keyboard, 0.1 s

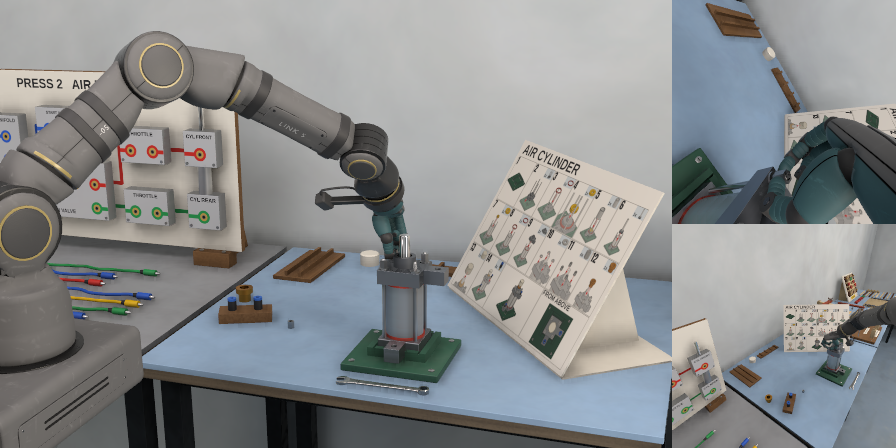R 81 467 1440, 17 98 -5, 27 0 96, 1, tips 16 28 90, 15 48 92, 6 37 61. Base. Camera 1414, -1 27 96, 100 2 0

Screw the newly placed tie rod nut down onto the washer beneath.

> d1 r2 w1 e6 x1 thumb 0 2 -1 index 0 -1 -2 middle 0 0 -1
